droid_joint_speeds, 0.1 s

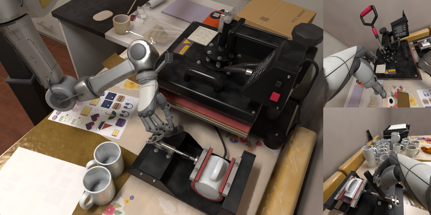R joints 15 14 -4 105 -37 -103 122, 584 -463 251, 62 -26 -74, -41 -91 -3, 0, tips 19 50 130, 24 60 134, 6 61 132, -11 70 130. L joints 127 42 -85 128 89 -81 114, 483 -65 583, 0 0 -100, -100 0 0, 104, tips 9 10 133, 25 -112 135, 6 -113 135, -11 -113 131. Torso joints 932. Camera 584 -931 886, -4 65 -76, 100 6 0

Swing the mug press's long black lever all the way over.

[0.03, 0.03, 0.03, -0.25, 0.04, 0.31, 0.17, 1.00, -0.010, -0.057, 0.020, 0.001, 0.023, 0.012, 0.010, 0.018, 0.010, 0.000, 0.000, 0.000, 0.01, -0.01, 0.00, 0.00, 0.01, 0.00, 0.01, 0.00, 0.000, 0.000, 0.000, 0.000, 0.000, 0.000, 0.000, 0.000, 0.000, 0.000, 0.000, 0.000, 0.000]
